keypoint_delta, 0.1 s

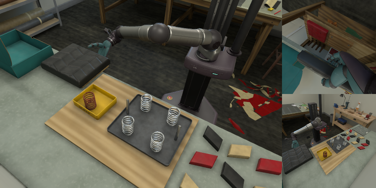R -280 665 950, -71 -26 -66, -19 97 -18, 60, tips 15 11 125, 21 86 126, 4 85 125, -12 86 122, -27 86 109. Base. Camera 689, 3 73 68, 100 -4 0

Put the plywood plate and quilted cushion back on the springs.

R488500479497513498502487502t501515498i500493499m500497499r500498500l500500500 B500500500
